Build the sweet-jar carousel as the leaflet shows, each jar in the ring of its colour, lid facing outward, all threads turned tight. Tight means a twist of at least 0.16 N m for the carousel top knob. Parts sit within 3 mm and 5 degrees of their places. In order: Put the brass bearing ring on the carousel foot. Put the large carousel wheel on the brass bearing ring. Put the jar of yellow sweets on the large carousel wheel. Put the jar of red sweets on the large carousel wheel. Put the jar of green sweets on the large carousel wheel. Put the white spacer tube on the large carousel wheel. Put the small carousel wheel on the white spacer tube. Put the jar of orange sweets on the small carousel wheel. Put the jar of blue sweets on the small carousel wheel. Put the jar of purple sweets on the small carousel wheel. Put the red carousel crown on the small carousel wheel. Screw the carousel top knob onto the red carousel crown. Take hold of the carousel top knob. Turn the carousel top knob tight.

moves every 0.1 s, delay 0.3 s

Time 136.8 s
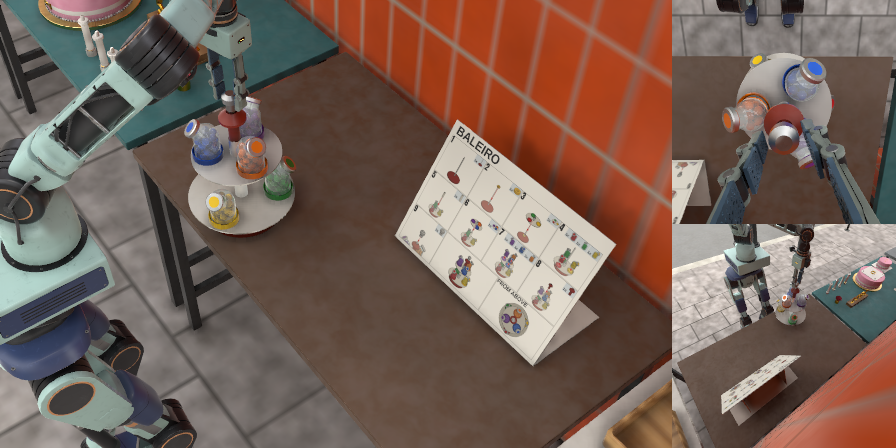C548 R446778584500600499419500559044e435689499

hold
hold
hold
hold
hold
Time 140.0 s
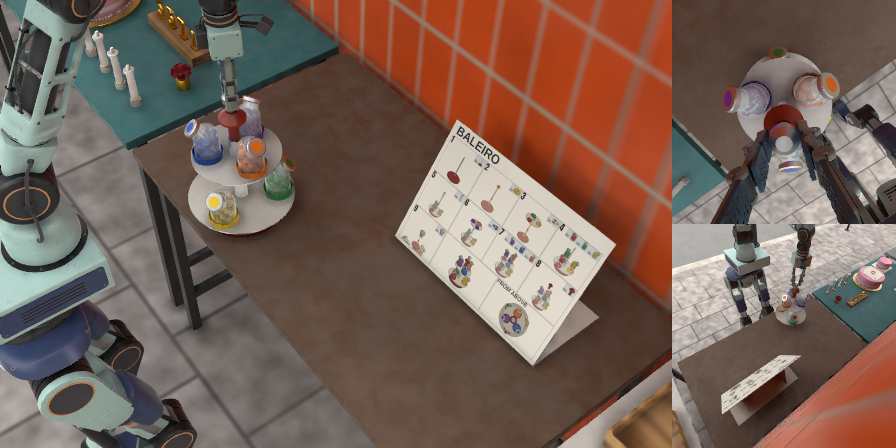C548 R446778584501600500505500400032e403670517

R499503500499550501500
R499503500499551501500
R499503500499551500500
R499503500499550500500
R499503500499548500500
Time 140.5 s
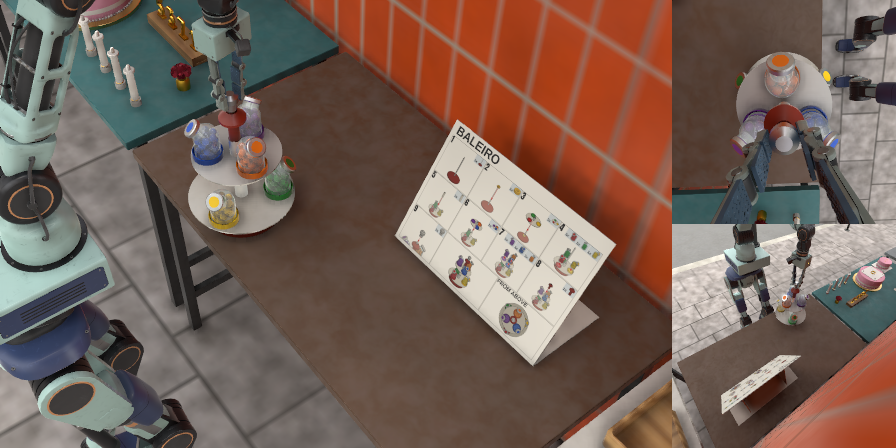C548 R446777584500600500427501432032e400669520

R499503500499539500500e500501503
R499503500499527501500
R499503500500514501500
R499503500500504500512
hold
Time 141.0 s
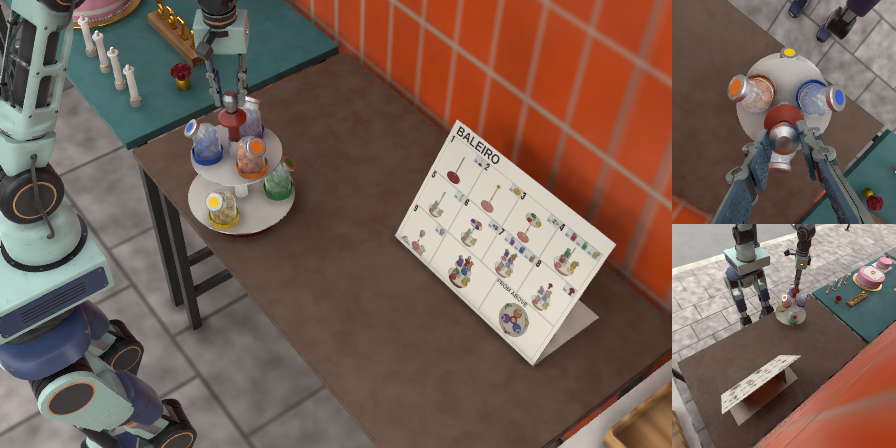C548 R446778584500600500401500513032e397669522

hold
R500500500
R500500500500497501500
R500500500500486501500
R500500500500472500500
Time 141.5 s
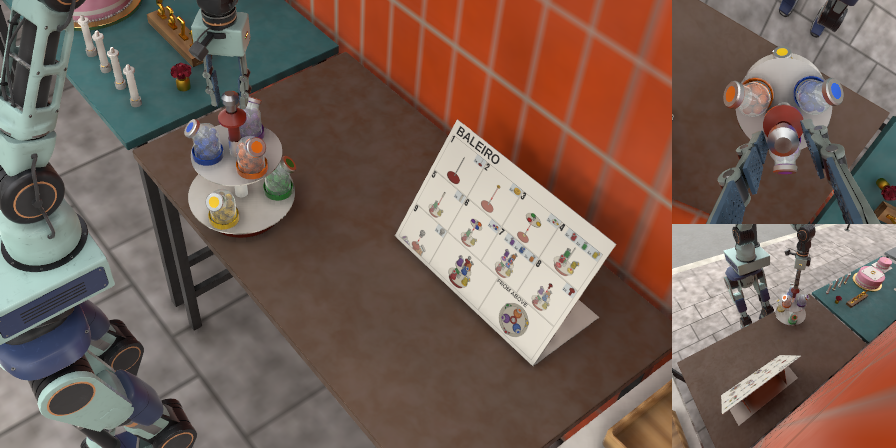C548 R446778584501600500401501516044e397669522

R500500500500461500500
R500500500500453500500
R500500500500450500500
R500500500501449500500
R500500500501449500500
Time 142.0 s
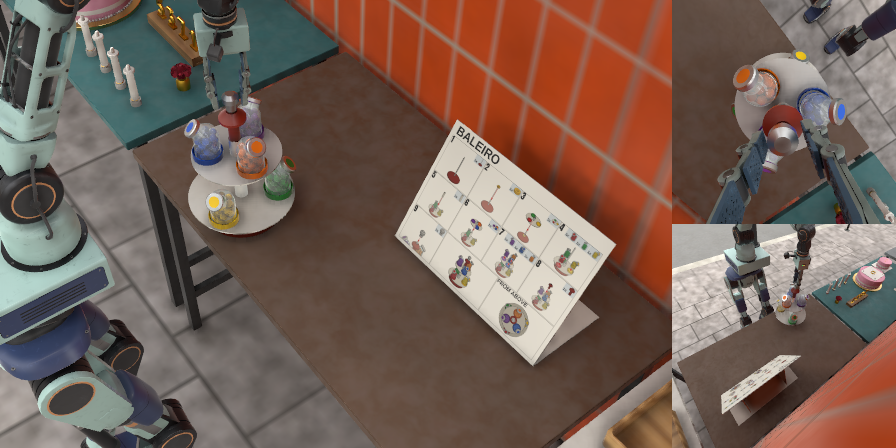C548 R446778584500600500408500461044e399669521

R500500500500448500500
R500500500500449500500e509502494
R501500500500450500500
R500500500500450500500
R499500501501449500500
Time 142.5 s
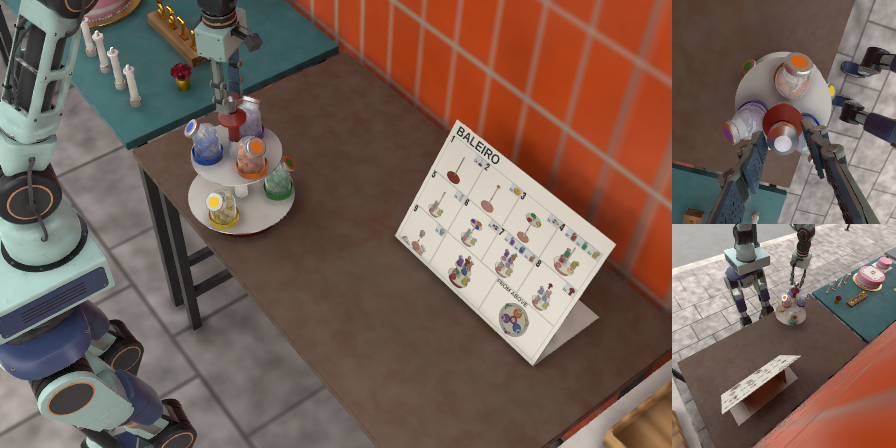C548 R446778584500600500471500404044e401669519

R500500500501450501500
R501500499500450500500
R500500500500449500500e511504492
R499500500500449500500
R501500500500449500500
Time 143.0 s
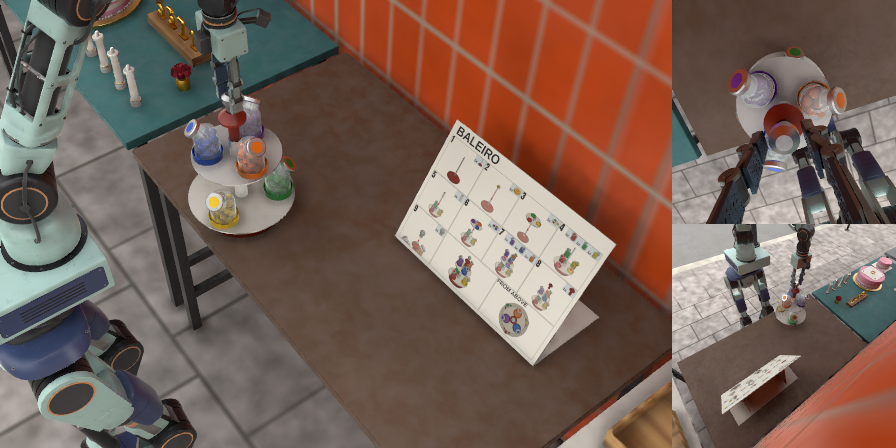C548 R446778584500600501562501421044e405670516

R500500501500450500500
R500500500500449500500
R500500499501449500500e514506490
R500500500501450500500
R500500500500451500500
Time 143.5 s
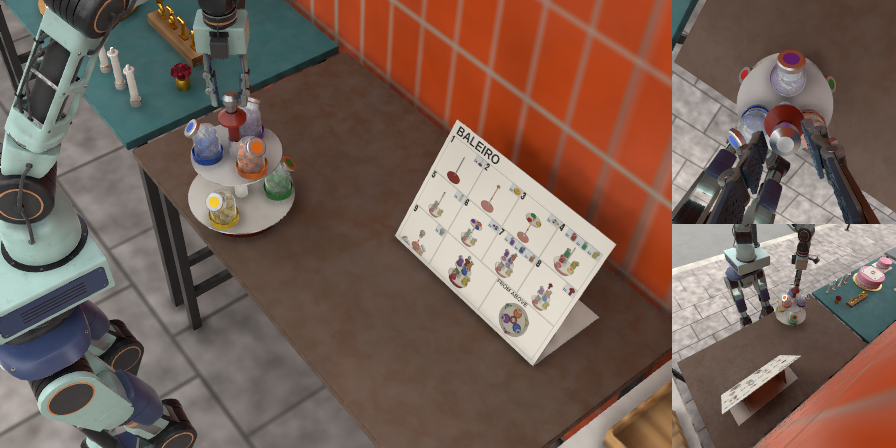C548 R446778584500600500599500515044e412673511

R500500501500450500500
R500500500500449500500
R500500500500449500500e519512489
R500500500501450500500
R501500500501450500500
